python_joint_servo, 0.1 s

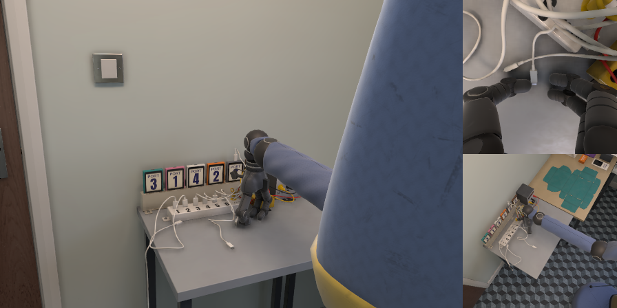R joints 23 8 18 71 6 -95 53, 804 -508 2, 0 1 -100, 20 -98 -1, 28, tips 0 -26 158, 15 25 160, -15 25 160. Torso joints 935. Base. Camera 48 349 602, 67 -67 -31, -70 -72 4
arm.servo_j([0.393, 0.140, 0.314, 1.246, 0.102, -1.664, 0.925])
arm.gripper.move(0.028)
arm.move_thumb(0.000, -0.026, 0.158)
arm.move_index(0.015, 0.025, 0.160)
arm.move_middle(-0.015, 0.025, 0.160)
torso.move(0.935)
base.move(0.000, 0.000, 0.000)

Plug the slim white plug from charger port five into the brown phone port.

arm.servo_j([0.395, 0.144, 0.314, 1.242, 0.098, -1.664, 0.921])
